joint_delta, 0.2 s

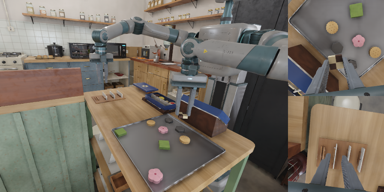R joints 105 27 -124 66 114 -72 119, 755 -266 112, 0 0 -100, -100 -4 0, 30. L joints 77 46 -79 117 83 -96 127, 536 221 78, 0 0 -100, 84 -54 0, 37. Torso joints 681. Base. Camera 950 603 345, -47 -81 -35, -87 48 5

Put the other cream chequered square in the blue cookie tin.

R501501500501500500500500 L514418483481500497434498 B500500500
